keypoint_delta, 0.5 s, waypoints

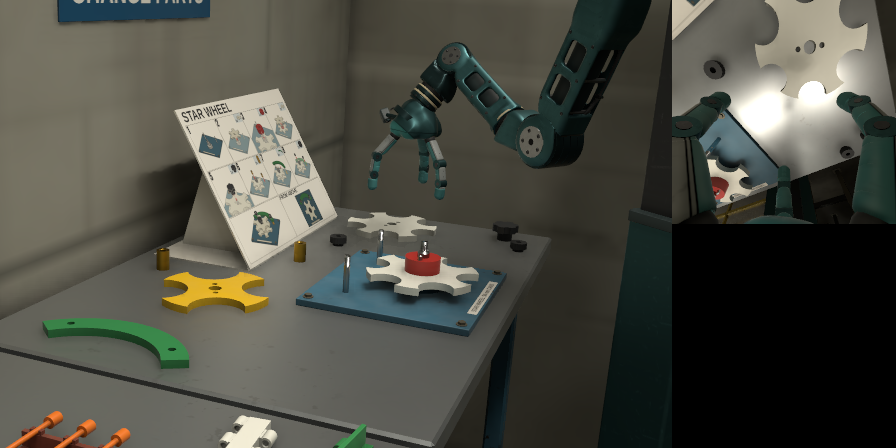R 165 364 1666, 0 100 0, 99 0 14, 134, tips 0 -76 152, 65 38 152, -65 38 153. Base. Camera 485, 1 26 97, 100 -5 0

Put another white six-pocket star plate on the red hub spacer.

R474572605502501474500501523t500500500i500500500m500500500 B500500500
